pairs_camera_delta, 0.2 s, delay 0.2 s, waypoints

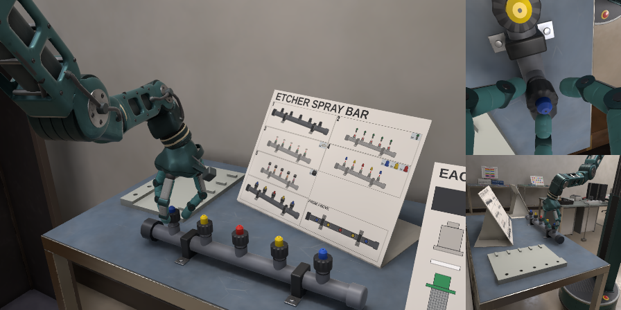R -128 119 983, -18 94 29, -95 -9 -30, 41, tips 0 -29 152, 24 14 152, -25 14 153. Base. Camera 556, -6 -93 -37

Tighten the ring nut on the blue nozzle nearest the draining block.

position x=+1 y=+0 z=+1 rotation rx=-2.6 ry=-46.0 rz=-18.4 grip=-1 thumb thumb_x=+0 thumb_y=+0 thumb_z=+0 index index_x=+0 index_y=+0 index_z=+0 middle middle_x=+1 middle_y=-1 middle_z=+0 | base forward=+0 left=+0 turn_left=+0.0
